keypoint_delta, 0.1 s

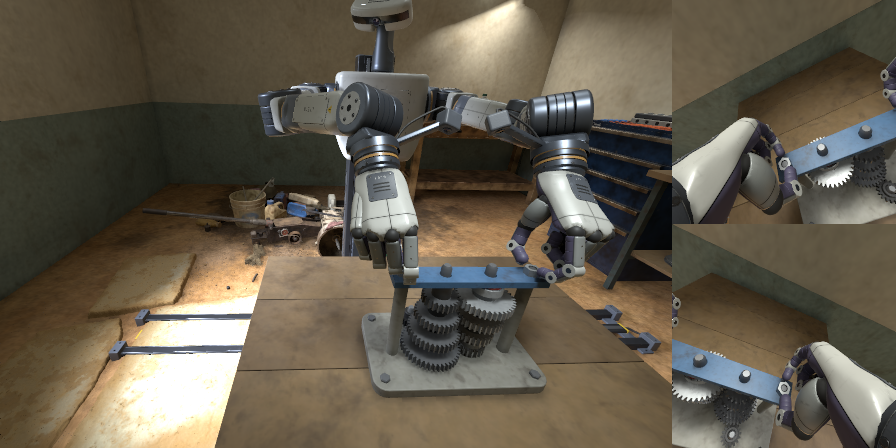R 98 227 329, 23 97 -2, -8 0 -100, 8, tips 11 30 107, 19 63 109, 6 44 64, -10 41 58, -22 41 52. L 274 226 339, -21 98 -3, -14 0 99, 9, tips 23 -30 108, 18 -63 108, 6 -44 64, -9 -41 57, -22 -40 52. Base. Camera 386, 1 43 90, 100 -3 0

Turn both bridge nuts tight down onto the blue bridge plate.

R500479500501500520499500480t501485500i497516499m500499506r500499504l500500502 L500480501499500517502500483t494512498i498485499m500500506r500501502l501500503 B500500500
